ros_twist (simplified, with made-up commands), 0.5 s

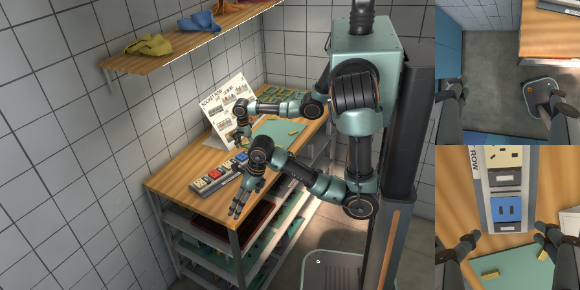R 510 -256 67, 0 0 -100, 83 -56 0, 90, tips 0 -54 146, 12 53 147, -12 53 147. L 385 249 216, 29 0 -96, -35 -93 -11, 126, tips 0 75 145, 12 -74 147, -12 -74 147. Base. Camera 134 1017 1011, 32 -77 -56, -95 -28 -15

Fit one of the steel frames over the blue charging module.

right_twist: {linear: {x: 0.000, y: 0.001, z: 0.034}, angular: {x: 0.00, y: 0.00, z: 0.00}}
right_gripper: {position: 0.091}
right_thumb: {thumb_x: 0.000, thumb_y: 0.000, thumb_z: 0.000}
right_index: {index_x: 0.000, index_y: 0.000, index_z: 0.000}
right_middle: {middle_x: 0.000, middle_y: 0.000, middle_z: 0.000}
left_twist: {linear: {x: 0.000, y: 0.000, z: 0.000}, angular: {x: 0.00, y: 0.00, z: 0.00}}
left_gripper: {position: 0.126}
left_thumb: {thumb_x: 0.000, thumb_y: 0.000, thumb_z: 0.000}
left_index: {index_x: 0.000, index_y: 0.000, index_z: 0.000}
left_middle: {middle_x: 0.000, middle_y: 0.000, middle_z: 0.000}
cmd_vel: {linear: {x: 0.000, y: 0.000}, angular: {z: 0.000}}
